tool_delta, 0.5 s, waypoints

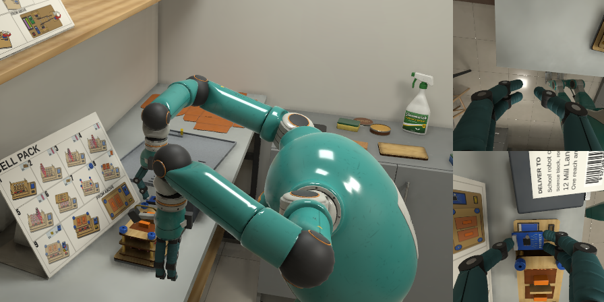R -150 760 1354, 1 100 0, 97 -1 -25, 45, tips 0 -32 145, 12 31 146, -12 31 146. L -76 687 934, 0 100 0, 14 0 99, 17, tips 0 18 145, 12 -17 146, -12 -17 147. Base. Camera 858, 2 41 91, 100 -6 0

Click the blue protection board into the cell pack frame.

R494500549499499504485t500514496i500489497m500490498 L500500500500500500501t500500500i500500500m500501500
